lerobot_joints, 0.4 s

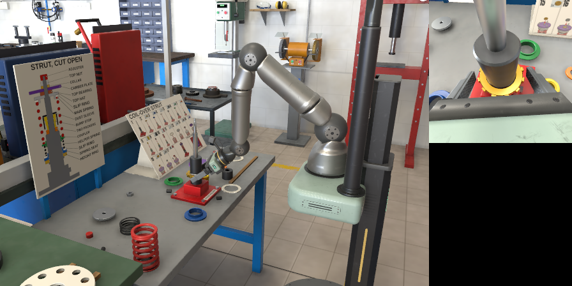R joints -16 43 -8 135 -10 -53 7, 546 96 814, 77 22 -59, 27 -96 0, 96. Torso joints 503. Base. Camera -172 1387 1483, 41 -84 -34, -90 -44 -1
{"j1.pos": -16.0, "j2.pos": 43.4, "j3.pos": -8.4, "j4.pos": 135.0, "j5.pos": -10.3, "j6.pos": -52.5, "j7.pos": 7.3, "grip.pos": 87, "t1.pos": 502.9, "forward.pos": 0.0, "left.pos": 0.0, "turn_left.pos": 0.0}

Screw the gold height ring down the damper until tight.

{"j1.pos": -3.0, "j2.pos": 46.1, "j3.pos": -10.8, "j4.pos": 123.9, "j5.pos": -65.0, "j6.pos": -55.7, "j7.pos": 15.8, "grip.pos": 87, "t1.pos": 502.5, "forward.pos": 0.0, "left.pos": 0.1, "turn_left.pos": 0.0}
